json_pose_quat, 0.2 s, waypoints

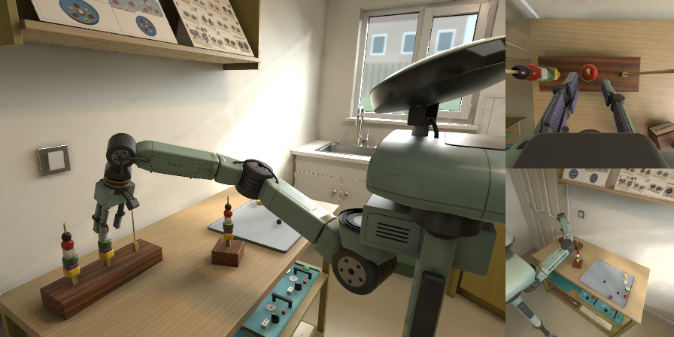R 878 201 187, 37 1 -93, 1 -100 0, 41. Base. Camera 131 656 574, 50 -82 -27, -85 -52 1
{"arm": {"position": [0.878, 0.201, 0.187], "rotation": [0.002, -0.982, -0.004, -0.191], "gripper": 0.041}, "base": [0.000, 0.000, 0.000]}

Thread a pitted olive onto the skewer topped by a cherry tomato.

{"arm": {"position": [0.835, 0.184, 0.195], "rotation": [0.000, -0.982, 0.005, -0.191]}}
